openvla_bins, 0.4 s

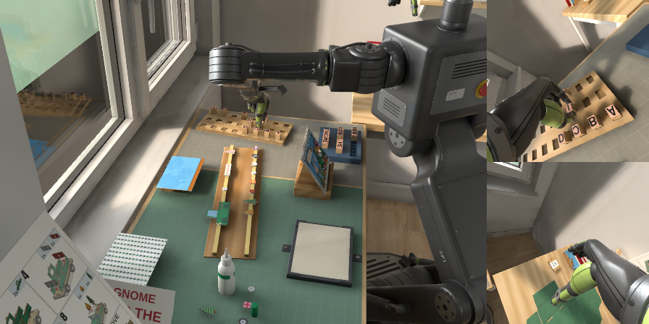R 513 -497 1666, -1 84 54, -39 -50 77, 96, tips 15 -12 123, 21 106 124, 4 106 125, -13 107 122, -28 104 102. L 58 -130 1699, -2 83 55, -34 52 -79, 6, tips 15 -32 125, 15 -62 126, 6 -43 74, -10 -40 66, -21 -39 59. Base. Camera 853, 1 -84 -55

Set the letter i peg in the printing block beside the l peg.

128 128 128 128 128 128 255 128 128 128 128 128 128 128 128 128 128 128 128 128 128 128 129 114 118 128 128 128 0 129 120 126 130 135 126 128 128 125 128 128 125 129 128 126 128 128 128
